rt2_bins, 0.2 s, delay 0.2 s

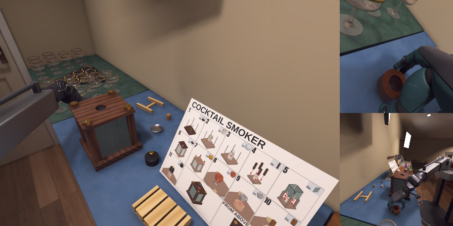R 756 538 896, 0 0 -100, 99 16 0, 72, tips 15 4 122, 24 91 123, 6 91 123, -8 31 78, -18 32 70. Base. Camera 366 -294 1457, 65 52 -56, 61 -79 -2

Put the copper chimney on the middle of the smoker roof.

0 128 128 128 128 128 128 93 128 128 128 128 126 127 128 127 128 128 128 128 128 128 128 128 128 128
